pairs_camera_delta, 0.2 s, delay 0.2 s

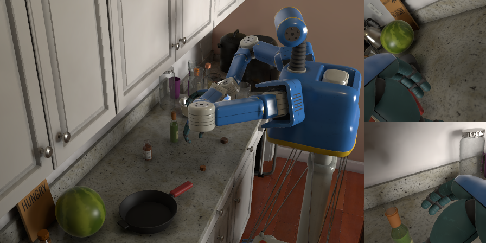R 48 -72 2220, -66 76 0, -48 -42 77, 68, tips 15 5 125, 21 88 125, 4 88 125. L 53 70 1963, -1 88 48, 83 -26 49, 49, tips 15 -15 124, 21 -79 125, 4 -78 125. Camera 1194, 0 -88 -48

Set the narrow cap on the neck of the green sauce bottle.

R: position x=-5 y=+15 z=+15 rotation rx=-1.7 ry=+2.9 rz=+5.6 grip=+1 thumb thumb_x=+0 thumb_y=+0 thumb_z=+0 index index_x=+0 index_y=-1 index_z=-1 middle middle_x=+0 middle_y=+0 middle_z=+0 | L: position x=+9 y=+21 z=+19 rotation rx=-0.2 ry=-4.7 rz=-2.7 grip=+1 thumb thumb_x=+0 thumb_y=+0 thumb_z=+0 index index_x=+0 index_y=+0 index_z=+0 middle middle_x=+0 middle_y=+0 middle_z=+0
